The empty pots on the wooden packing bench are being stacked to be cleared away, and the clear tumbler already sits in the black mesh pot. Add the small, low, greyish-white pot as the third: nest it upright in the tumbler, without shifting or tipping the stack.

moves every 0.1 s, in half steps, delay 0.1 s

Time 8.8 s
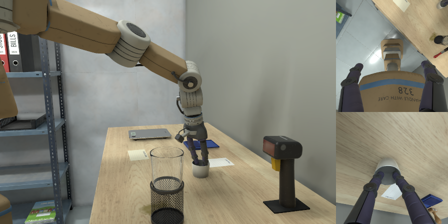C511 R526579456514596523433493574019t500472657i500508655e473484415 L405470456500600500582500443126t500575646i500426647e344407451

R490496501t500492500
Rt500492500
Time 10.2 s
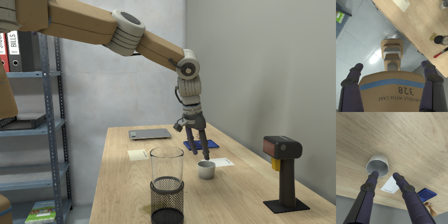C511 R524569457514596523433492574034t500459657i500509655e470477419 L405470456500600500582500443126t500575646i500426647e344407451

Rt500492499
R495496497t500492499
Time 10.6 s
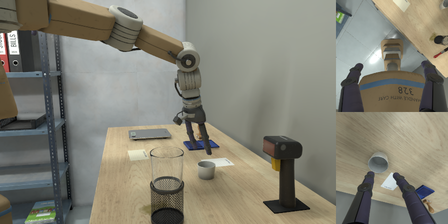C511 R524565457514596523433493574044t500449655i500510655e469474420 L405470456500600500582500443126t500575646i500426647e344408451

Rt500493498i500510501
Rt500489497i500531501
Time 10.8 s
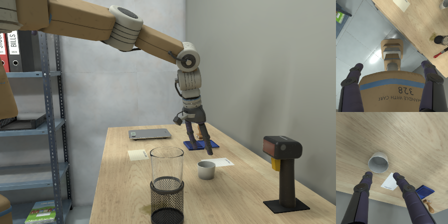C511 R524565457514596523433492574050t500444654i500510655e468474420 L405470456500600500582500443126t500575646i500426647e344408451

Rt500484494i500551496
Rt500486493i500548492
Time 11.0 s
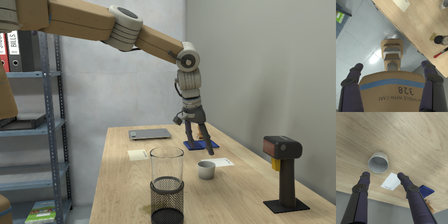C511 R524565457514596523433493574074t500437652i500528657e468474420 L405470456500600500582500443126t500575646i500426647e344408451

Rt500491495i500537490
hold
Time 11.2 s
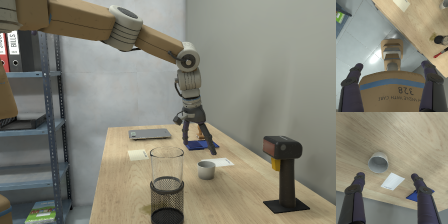C511 R524565457514596523433493574115t500428648i500559652e468474420 L405470456500600500582500443126t500575646i500426647e344408451

hold
hold
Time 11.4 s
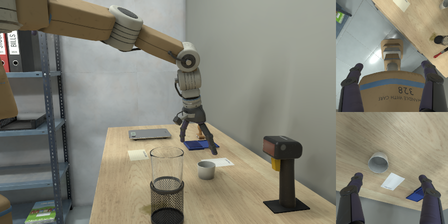C511 R524565457514596523433493574126t500426646i500572648e468474420 L405470456500600500582500443126t500575646i500426647e344408451

R507508488501514498500
R518520480501528498500
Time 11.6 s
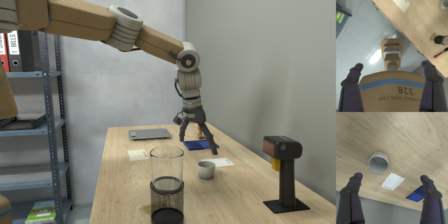C511 R525565457515596523433493574126t500425646i500573647e468474420 L405470456500600500582500443126t500575646i500426647e344408451

R526526476500536500500
R525522477500536500500
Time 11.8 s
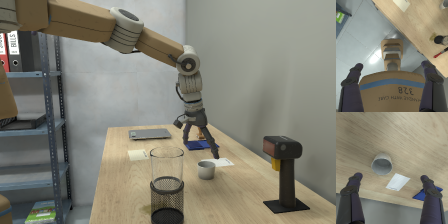C511 R527568455517596521443493582126t500425646i500574647e469475420 L405470456500600500582500443126t500575646i500426647e344408451

R513512485501522498500
R501504494501510498500
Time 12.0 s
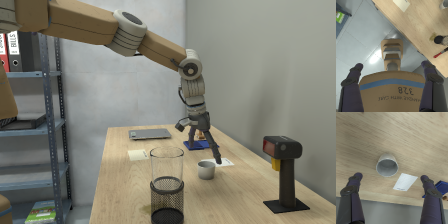C511 R530571453519596519453492588126t500425646i500574647e471477418 L405470456500600500582500443126t500575646i500426647e344408451

R497496498
hold
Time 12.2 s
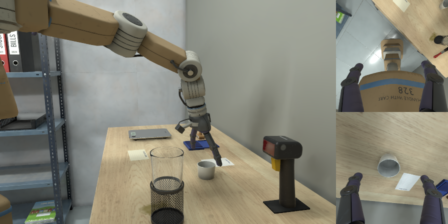C511 R530571452520596519455492589126t500425646i500574647e471478418 L405470456500600500582500443126t500575646i500426647e344408451

Rt500501500
Rt500518507i500491504
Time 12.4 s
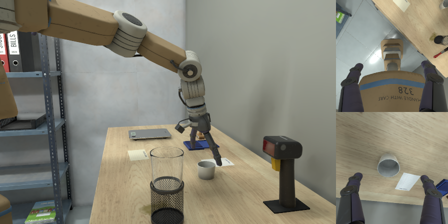C511 R531571453520596519455492589126t500425646i500574647e471478418 L405470456500600500582500443126t500575646i500426647e344408451

Rt500551511i500472509
Rt500579501i500450509
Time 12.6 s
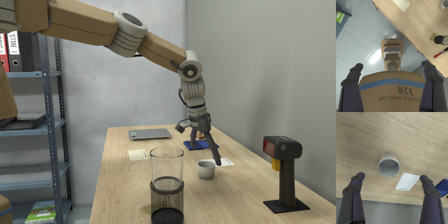C511 R531571452520596519455492589116t500436651i500569649e471478418 L405470456500600500582500443126t500575646i500426647e344408451

Rt500592478i500452506
Rt500562476i500460500
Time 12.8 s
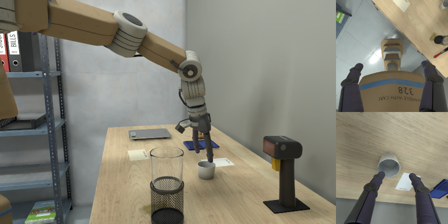C511 R531571452520596519455492589032t500491655i500540657e471478418 L405470456500600500582500443126t500575646i500426647e344408451

hold
Rt500517488i500488499
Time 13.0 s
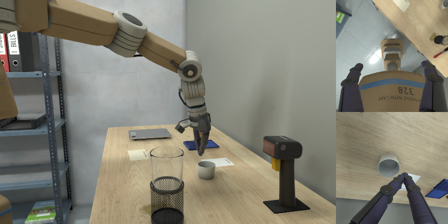C511 R531571452520596519455492589000t500522644i500531658e471478418 L405470456500600500582500443126t500575646i500426647e344408451

Rt500512491i500480496
Rt500499497i500476485
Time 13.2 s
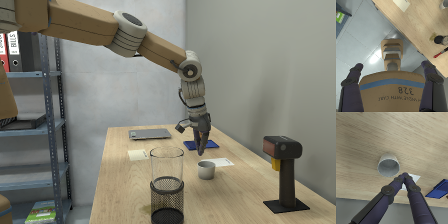C511 R531571452520596519455492589000t500523643i500532658e471478418 L405470456500600500582500443126t500575646i500426647e344408451

Rt500484502i500477466
Rt500477503i500483457
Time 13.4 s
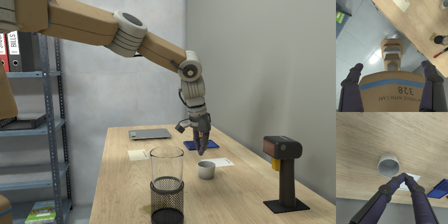C511 R531571452520596519455492589000t500520643i500527653e471478418 L405470456500600500582500443126t500575646i500426647e344408451

Rt500482503i500486464
Rt500493499i500491474
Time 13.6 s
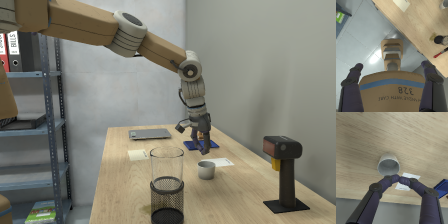C511 R531571452520596519455492589000t500510643i500521636e471478418 L405470456500600500582500443126t500575646i500426647e344408451

Rt500496499i500501492
Rt500497500i500501496
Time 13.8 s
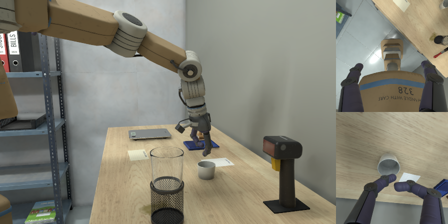C511 R531571452520596519455492589000t500502644i500512612e471478418 L405470456500600500582500443126t500575646i500426647e344408451

Rt500498501
Rt500506500i500498509
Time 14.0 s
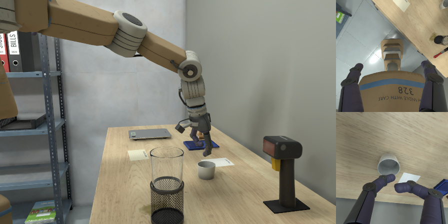C511 R531571452520596519455492589000t500499645i500512610e471478418 L405470456500600500582500443126t500575646i500426647e344408451

Rt500521496i500493526
Rt500534488i500495539
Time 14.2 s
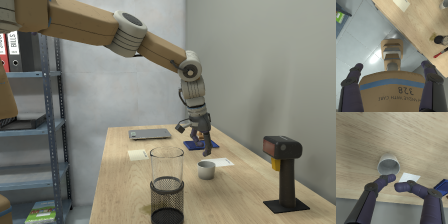C511 R531571452520596519455492589000t500503645i500512616e471478418 L405470456500600500582500443126t500575646i500426647e344408451

Rt500532486i500498532
Rt500534482i500500521
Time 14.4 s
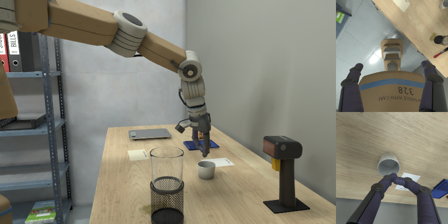C511 R531571452520596519455492589000t500503651i500511642e471478418 L405470456500600500582500443126t500575646i500426647e344408451

Rt500533480i500497507
Rt500519485i500488500
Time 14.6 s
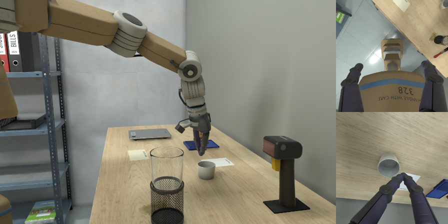C511 R531571452520596519455492589000t500520645i500529657e471478418 L405470456500600500582500443126t500575646i500426647e344408451

Rt500516487i500486500
Rt500500498i500481499
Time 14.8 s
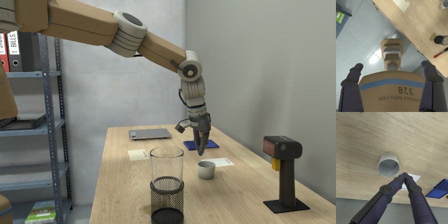C511 R531571452520596519455492589000t500522643i500532658e471478418 L405470456500600500582500443126t500575646i500426647e344408451

Rt500496501i500478498
Rt500497500
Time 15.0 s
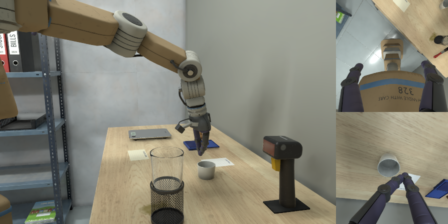C511 R531571452520596519455492589000t500517645i500529658e471478418 L405470456500600500582500443126t500575646i500426647e344408451

Rt500495502
Rt500494502
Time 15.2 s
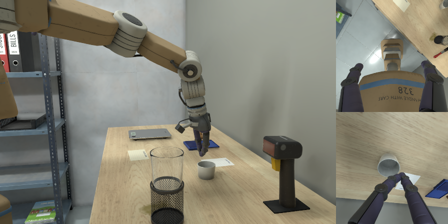C511 R531571452520596519455492589000t500513647i500523658e471478418 L405470456500600500582500443126t500575646i500426647e344408451

Rt500495502
Rt500495502i500489498
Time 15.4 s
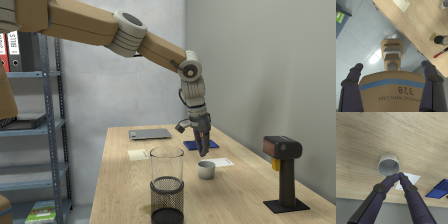C511 R531571452520596519455492589000t500509648i500520657e471478418 L405470456500600500582500443126t500575646i500426647e344408451

Rt500495502
Rt500495502
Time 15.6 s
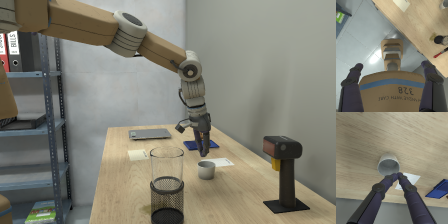C511 R531571452520596519455492589000t500506649i500518657e471478418 L405470456500600500582500443126t500575646i500426647e344408451

Rt500495502
Rt500495502
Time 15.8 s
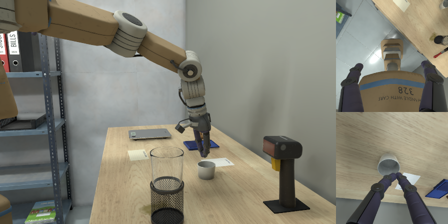C511 R531571452520596519455492589000t500503651i500515656e471478418 L405470456500600500582500443126t500575646i500426647e344408451

Rt500495502
Rt500495502
Rt500510497
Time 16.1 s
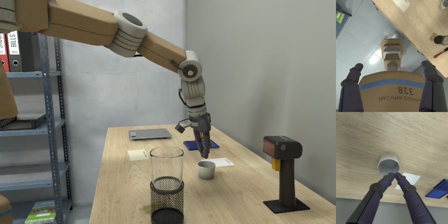C511 R531571452520596519455492589000t500498653i500512656e471478418 L405470456500600500582500443126t500575646i500426647e344408451

Rt500538482
Rt500539480
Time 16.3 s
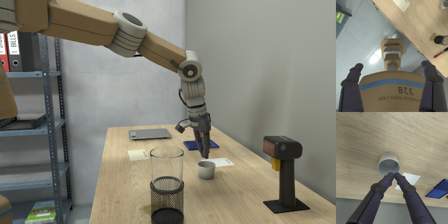C511 R531571452520596519455492589000t500501652i500513656e471478418 L405470456500600500582500443126t500575646i500426647e344408451

Rt500533481i500493499
Rt500524484
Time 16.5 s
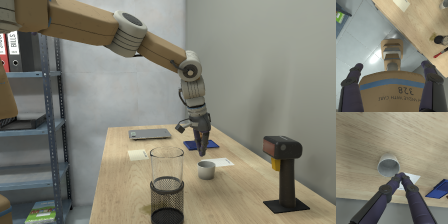C511 R531571452520596519455492589000t500517646i500526658e471478418 L405470456500600500582500443126t500575646i500426647e344408451

Rt500520485i500484499
Rt500518486i500485499
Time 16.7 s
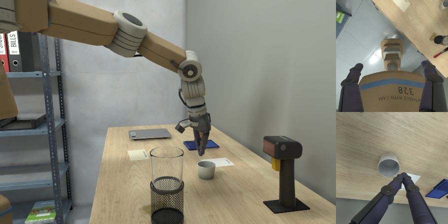C511 R531571452520596519455492589000t500519645i500529658e471478418 L405470456500600500582500443126t500575646i500426647e344408451

Rt500500499i500486499
Rt500494502
